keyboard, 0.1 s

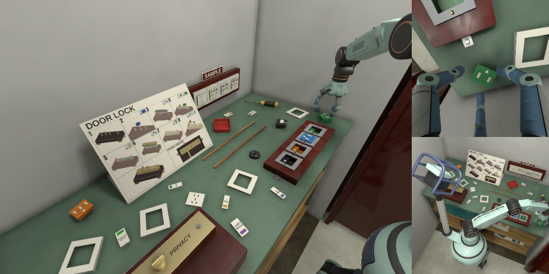R 572 477 809, -1 100 -1, 7 1 100, 66, tips 0 -41 146, 35 20 146, -36 21 147. Base. Camera 547, -4 60 80, 100 6 0

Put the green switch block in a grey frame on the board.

> d3 f5 w2 q1
